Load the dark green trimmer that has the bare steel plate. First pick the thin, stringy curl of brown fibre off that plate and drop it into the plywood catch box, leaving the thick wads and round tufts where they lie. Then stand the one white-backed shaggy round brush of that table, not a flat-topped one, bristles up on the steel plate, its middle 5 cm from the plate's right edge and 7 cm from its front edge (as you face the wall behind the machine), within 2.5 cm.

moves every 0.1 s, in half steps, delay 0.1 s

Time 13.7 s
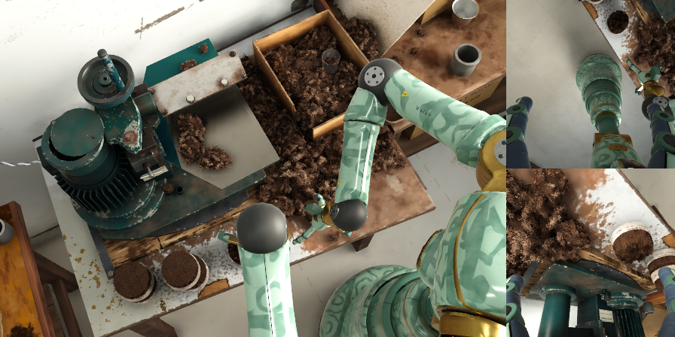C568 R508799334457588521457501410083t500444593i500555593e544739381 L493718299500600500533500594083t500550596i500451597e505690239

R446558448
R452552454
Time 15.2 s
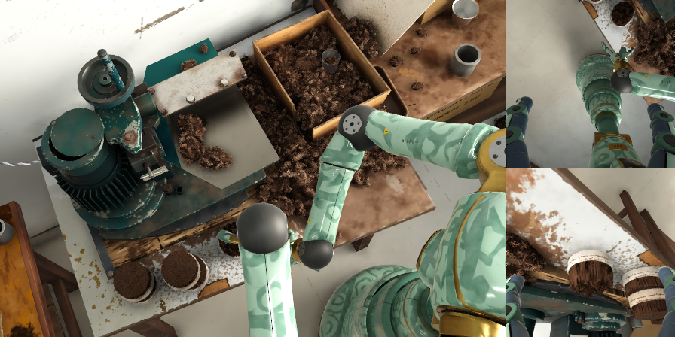C568 R496812323457588519458500409083t500444593i500555593e538748367 L493718299500600500533500594083t500550596i500451597e505690239

R471516517
R459522525 L503498501
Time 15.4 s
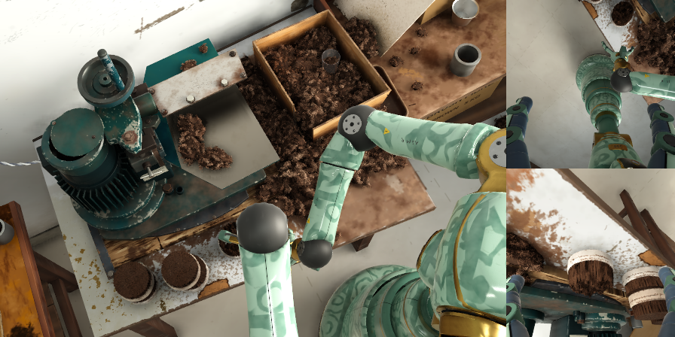C568 R494813325457588520458500409083t500444593i500555593e538748367 L493718299500600500533500594083t500550596i500451597e505690239

R451524527
R449524528e489502478
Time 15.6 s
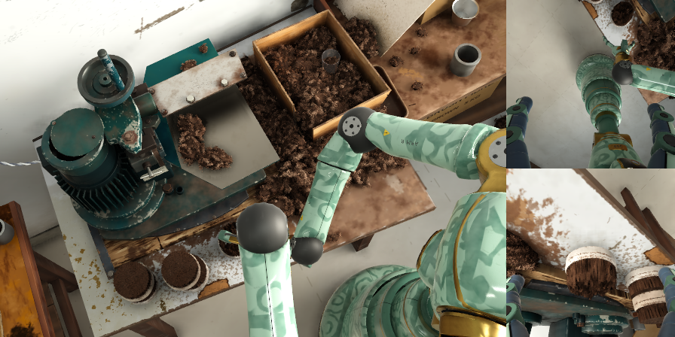C568 R488816327457588520458500409083t500444593i500555593e537749365 L493718299500600500533500594083t500550596i500451597e505690239

R449526528
R449524528502498499500
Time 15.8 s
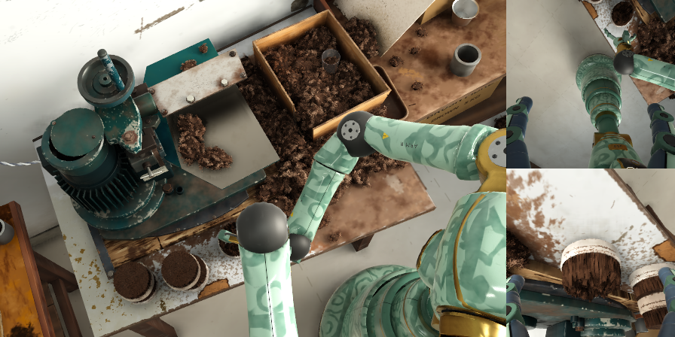C568 R483819330457588520458500409083t500444593i500555593e536749363 L493718299500600500533500594083t500550596i500451597e505690239

R453524526t500504502i500497502
R462520523
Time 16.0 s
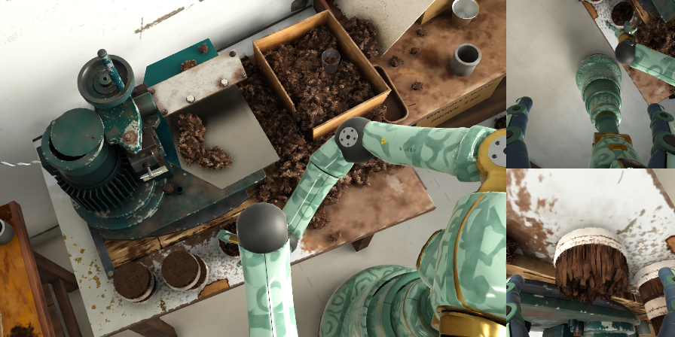C568 R477822333458588520458501409083t500445593i500555593e535751359 L493718299500600500533500594083t500550596i500451597e505690239

R473514516t500504503
R486506508t500501500i500498501
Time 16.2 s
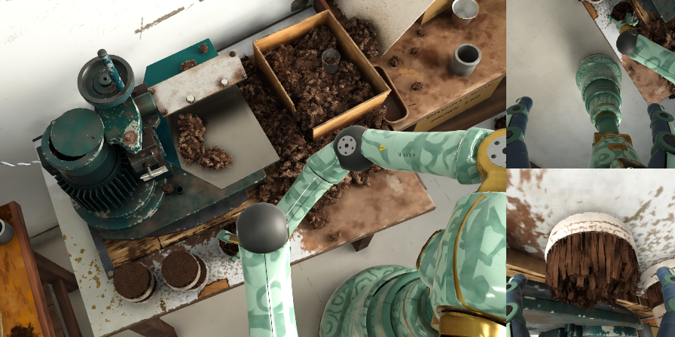C568 R473824335458588520459501409083t500448594i500553595e535752356 L493718299500600500533500594083t500550596i500451597e505690239

Rt500506502i500490504
Rt500502501i500496502
